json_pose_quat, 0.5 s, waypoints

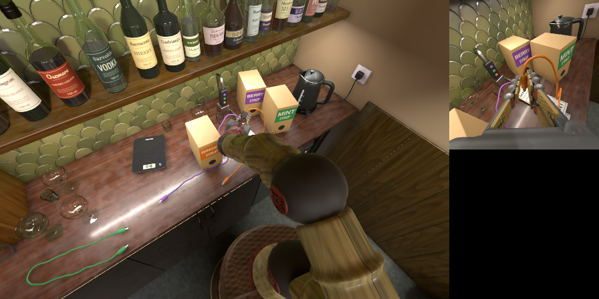R 640 -111 228, 74 -52 -42, -63 -76 -16, 14. Base. Camera 42 171 925, 54 -17 -83, -29 -96 0
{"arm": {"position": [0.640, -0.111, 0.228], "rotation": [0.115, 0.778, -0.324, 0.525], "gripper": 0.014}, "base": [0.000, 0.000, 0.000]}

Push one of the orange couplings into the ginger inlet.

{"arm": {"position": [0.672, -0.149, 0.123], "rotation": [0.196, 0.744, -0.260, 0.583], "gripper": 0.000}, "base": [0.000, 0.000, 0.001]}
